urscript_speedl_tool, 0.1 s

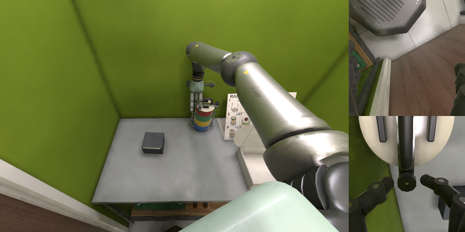R 122 551 663, 0 100 -1, -4 -1 -100, 35, tips 0 -27 145, 23 87 140, 0 26 147, -23 93 137. L -224 787 -62, 9 98 -20, -52 -12 -85, 126, tips 0 76 145, 23 -74 147, 0 -74 147, -23 -74 147. Base. Head -24 46. Camera 1602, 0 72 70, 100 0 0

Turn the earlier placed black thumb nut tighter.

speedl(in_tool([0.000, -0.002, -0.039, 0.00, 0.00, 0.00]), a=5) # right
rq_move(179) # right
set_thumb([0.000, 0.000, 0.000]) # right
set_index([0.000, 0.039, -0.032]) # right
set_middle([0.000, 0.000, 0.000]) # right
set_ring([0.000, 0.018, -0.017]) # right
speedl(in_tool([0.000, 0.000, 0.000, 0.00, 0.00, 0.00]), a=5) # left
rq_move(0) # left
set_thumb([0.000, 0.000, 0.000]) # left
set_index([0.000, 0.000, 0.000]) # left
set_middle([0.000, 0.000, 0.000]) # left
set_ring([0.000, 0.000, 0.000]) # left
set_base([0.000, 0.000, 0.00])
set_head([0.00, 0.00])
